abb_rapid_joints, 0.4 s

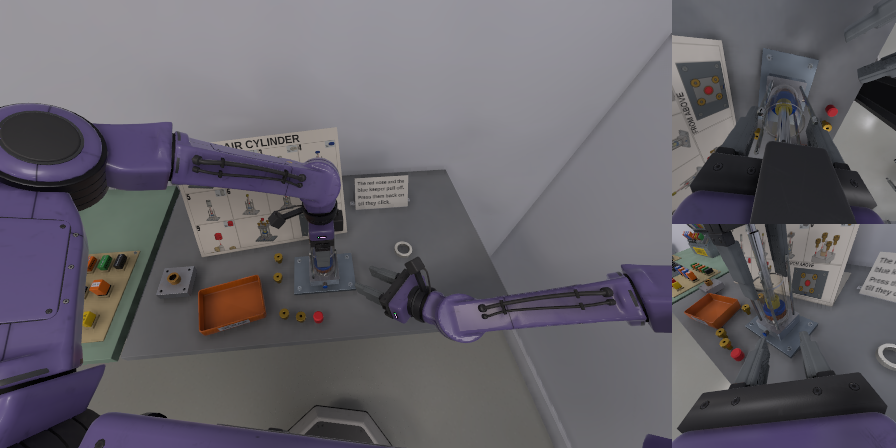R joints 103 45 37 129 -47 34 114, 431 -35 98, 51 74 -45, 83 -56 1, 44. L joints 116 21 52 98 -47 -71 3, 489 77 129, 0 0 -100, -98 -19 0, 70. Torso joints 822. Base. Head 6 51. Camera 126 7 681, 62 6 -78, 10 -99 0
T_ROB_R: MoveAbsJ [102.9,45.0,37.0,128.6,-47.1,34.2,113.9], vmax, fine, tool0;
T_ROB_R: g_MoveTo 43.9;
T_ROB_L: MoveAbsJ [115.6,21.1,51.7,98.1,-47.2,-71.5,3.5], vmax, fine, tool0;
T_ROB_L: g_MoveTo 69.8;
Set_torso [821.6];
Set_base [0.0,0.0,0.0];
Set_head [5.9,51.5];

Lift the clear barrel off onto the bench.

T_ROB_L: MoveAbsJ [115.6,21.1,51.6,98.1,-47.2,-71.4,3.4], vmax, fine, tool0;
T_ROB_L: g_MoveTo 47.0;
Set_base [0.0,-0.1,0.0];
